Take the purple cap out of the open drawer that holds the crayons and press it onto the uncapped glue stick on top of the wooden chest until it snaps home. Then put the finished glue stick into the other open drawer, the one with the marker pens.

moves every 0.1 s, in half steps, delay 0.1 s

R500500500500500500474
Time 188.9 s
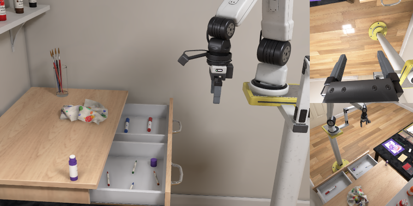C523 R545600497500600500506500600068

R496506507499504502500
R489518518501510502500
R479532534501516504500
R471546546500524508500
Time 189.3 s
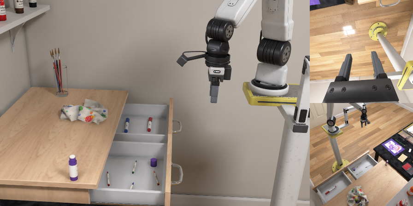C523 R544603499499600500511500599042

R464554557501530511500
R460562564503534511500
R457566569505534512500
R456566571505536512500
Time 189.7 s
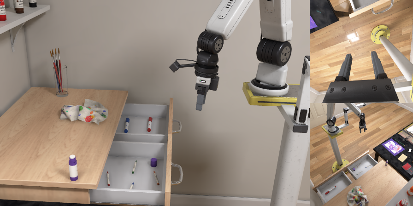C523 R536614511492600503532500595042

R456566571505536512500
R456566571505536512500
R456566571506536510500
R458566572508536510500
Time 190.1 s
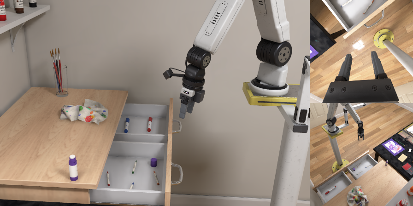C523 R527628526485598509555500583042

R458566572508536510500
R458566570510536509500
R458566570510536509500
R458568570510536509500
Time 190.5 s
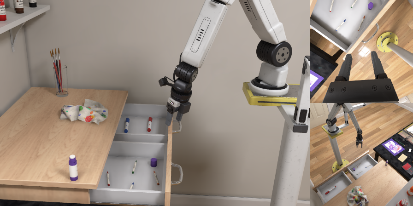C523 R518643541483597520575500566042

R460570570511536507500
R463572569511536507500
R466574565511536507500
R469578562511536505500
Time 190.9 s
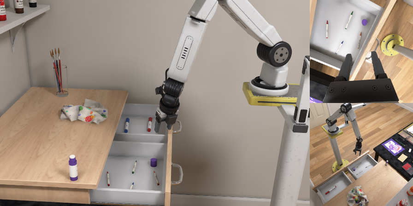C523 R510658556485594531589500545042

R472582557511536505500
R475584553511536505500
R481586547512536503500
R487588540512534501500
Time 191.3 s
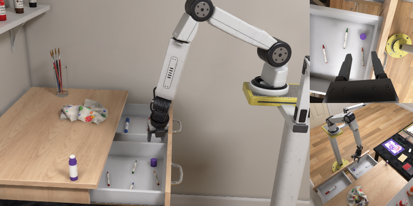C523 R504675568492591541598500520042

R493582533510530501500
R498572524508526502500
R500554515506520502500
R502536509506514500500
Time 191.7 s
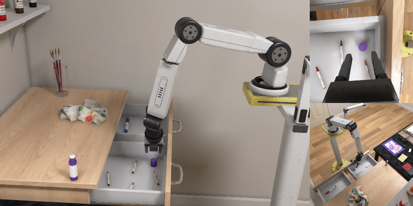C523 R503692574501588548600500499042

R501520502
R500508500
hold
hold
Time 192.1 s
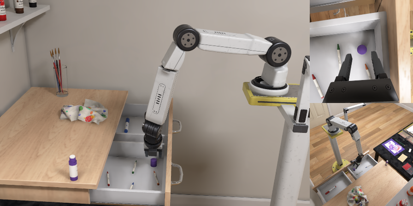C523 R503695575503586550600500494042

R500502500500500500495
R501516504
R503530511
R502540515
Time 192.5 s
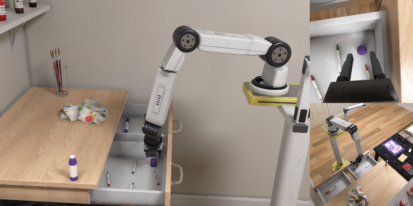C523 R504697575503586550600500494037

R502540515
R501532513
R502520509
R499510504
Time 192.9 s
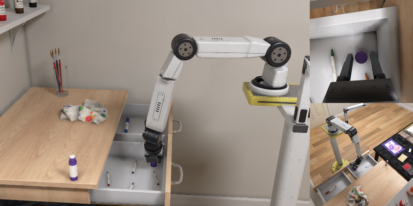C523 R504705578503586550600500494037

hold
hold
R500500500500500500463
hold
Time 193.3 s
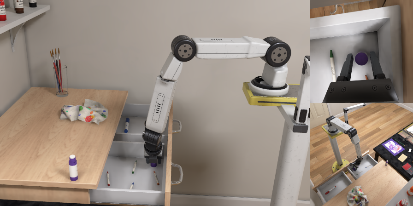C523 R504706579503586550600500494037

hold
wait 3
R500482500
R500460500
R500436500
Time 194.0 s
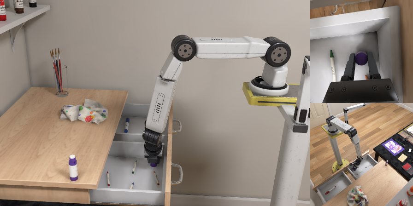C523 R504704579503586550600500494026

R500420500
R500404500500496500500
R496394499502490501500
R488392491502480501500
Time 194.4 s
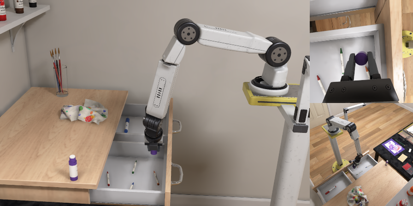C523 R504688579502587550600500495026

R477396477504472499500
R463406461506466500500
R450420447506464500500
R439438436504462501500
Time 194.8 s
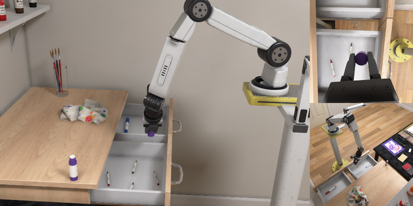C523 R499667574492585552599500514026

R429452427504462501500
R426462422506464502500
R424466420505464503500
R426466420503462503500
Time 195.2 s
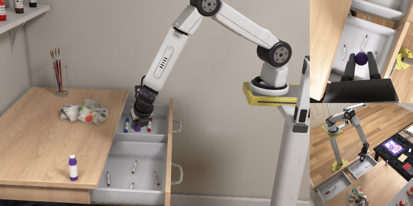C523 R485655559478583551592500540026

R426466420503462503500
R424468420503464503500
R425470418503464503500
R425474418503462503500
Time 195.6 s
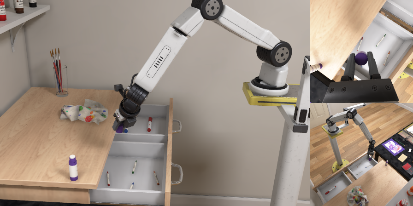C523 R470648543463581545578500563026

R423482415503462505500
R423490415503464505500
R423496415503464505500
R430498421501466504500
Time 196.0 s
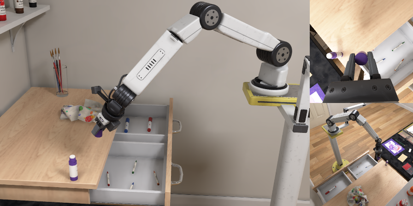C523 R454644525450579536558500581026

R438502429501468504500
R451512443501474504500
R463522459501480502500
R479526478501486502500
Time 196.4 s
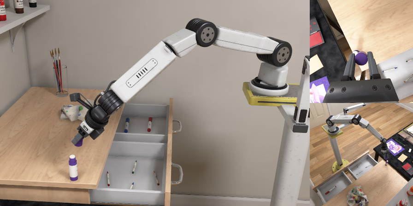C523 R441645510441577525539500592026

R492522492499490502500
R499512498
R500504500
hold
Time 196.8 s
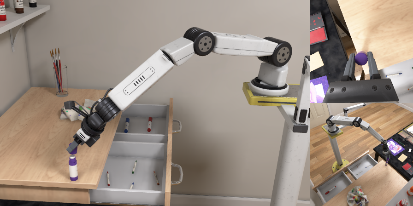C523 R438649507439576520532500595026

hold
R499504502503500505500
R500508500505500512500
R502512499505500514500
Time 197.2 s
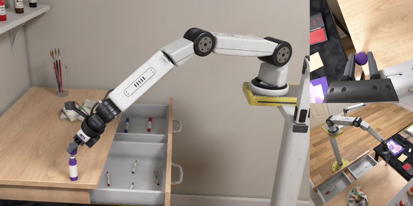C523 R438650507436574522532500595026

R502512499503500513500
R502512501502500507500
R500514500501500502500
R498512501
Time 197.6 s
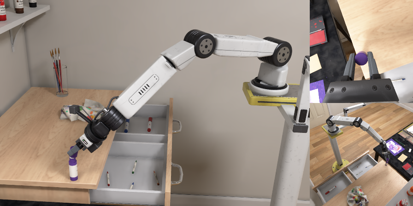C523 R438652507432570523532500595026

R496510501501500498500
R495508503495500486500
R495508503492500475500
R495512503489500466500
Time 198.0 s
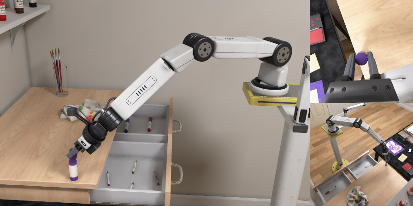C523 R437655507436574521532500595026

R496514501489500466500
R498508499490498475500
R501504498
hold
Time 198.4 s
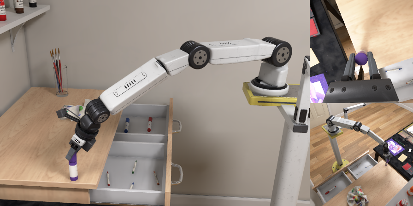C523 R437656507452587516531500595026

hold
hold
R502508501
R502514501
R503520503
